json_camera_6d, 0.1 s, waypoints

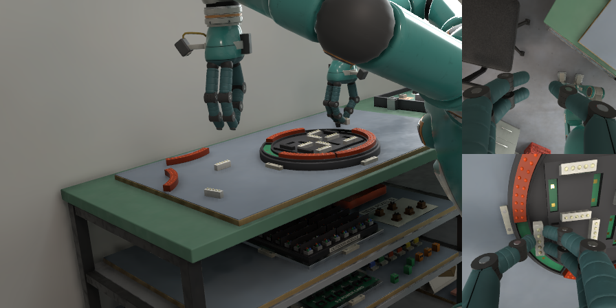R 289 -98 1638, 3 97 25, -81 17 -56, 6, tips 0 -12 145, 12 12 147, -12 12 146. L -1 -59 1025, 7 97 23, 35 -24 91, 24, tips 0 21 145, 12 -20 146, -12 -20 146. Base. Camera 463, -9 -96 -27
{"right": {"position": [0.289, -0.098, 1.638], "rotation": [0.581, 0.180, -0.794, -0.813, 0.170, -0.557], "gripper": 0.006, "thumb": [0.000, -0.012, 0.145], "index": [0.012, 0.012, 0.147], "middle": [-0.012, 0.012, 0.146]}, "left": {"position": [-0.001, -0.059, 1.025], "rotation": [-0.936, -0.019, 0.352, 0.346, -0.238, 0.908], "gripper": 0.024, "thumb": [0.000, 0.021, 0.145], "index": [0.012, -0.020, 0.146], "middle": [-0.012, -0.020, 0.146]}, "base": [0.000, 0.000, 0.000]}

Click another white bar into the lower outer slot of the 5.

{"right": {"position": [0.297, -0.075, 1.593], "rotation": [0.619, 0.169, -0.767, -0.785, 0.170, -0.595], "gripper": 0.000, "thumb": [0.000, 0.004, 0.138], "index": [0.012, -0.001, 0.141], "middle": [-0.012, 0.000, 0.141]}, "left": {"position": [-0.001, -0.059, 1.025], "rotation": [-0.936, -0.019, 0.352, 0.346, -0.238, 0.907], "gripper": 0.024, "thumb": [0.000, 0.021, 0.145], "index": [0.012, -0.020, 0.146], "middle": [-0.012, -0.020, 0.146]}, "base": [0.000, 0.000, 0.000]}
